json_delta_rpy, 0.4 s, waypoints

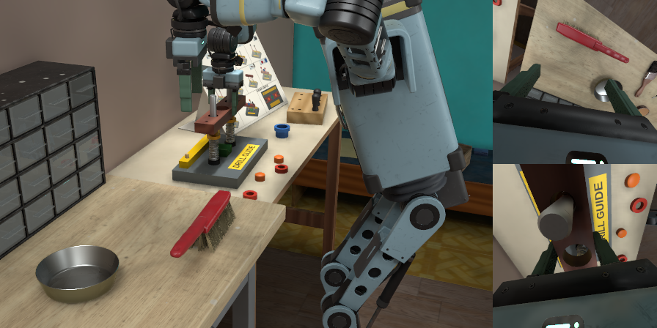R 430 -166 171, 0 1 -100, -98 19 0, 57. L 408 438 404, 0 0 -100, 0 100 0, 110. Base. Camera 181 1633 786, 9 -91 -40, -99 -10 0

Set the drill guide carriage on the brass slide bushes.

{"right": {"position": {"x": -0.9, "y": 3.0, "z": 0.1}, "rotation": {"roll": -0.5, "pitch": -0.1, "yaw": -0.5}, "grip": 0.43}, "left": {"position": {"x": 0.2, "y": 0.0, "z": -0.2}}, "base": {"forward": 0.0, "left": -0.1, "turn_left": 0.0}}
